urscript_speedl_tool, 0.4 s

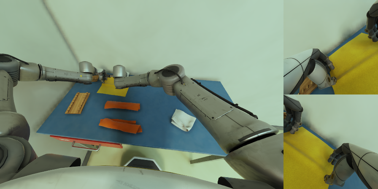R -141 569 597, 0 100 1, 13 -1 99, 41, tips 14 20 134, 25 77 135, 6 77 135, -11 78 131. L -332 570 637, 1 100 2, -14 2 -99, 23, tips 15 -30 134, 25 -70 135, 7 -70 135, -12 -70 132. Base. Head 6 50. Camera 736, 0 77 64, 100 0 0

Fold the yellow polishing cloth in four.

speedl(in_tool([-0.002, 0.006, -0.001, -0.02, 0.00, 0.02]), a=5) # right
rq_move(188) # right
set_thumb([0.002, 0.013, 0.000]) # right
set_index([0.000, -0.014, 0.000]) # right
set_middle([0.000, -0.014, 0.000]) # right
set_ring([0.000, -0.013, 0.000]) # right
speedl(in_tool([0.000, 0.000, 0.000, 0.00, 0.00, 0.00]), a=5) # left
rq_move(203) # left
set_thumb([0.000, -0.001, 0.000]) # left
set_index([0.000, -0.004, 0.000]) # left
set_middle([0.000, 0.004, 0.000]) # left
set_ring([0.000, 0.000, 0.000]) # left
set_base([0.000, 0.000, 0.000])
set_head([0.00, 0.00])
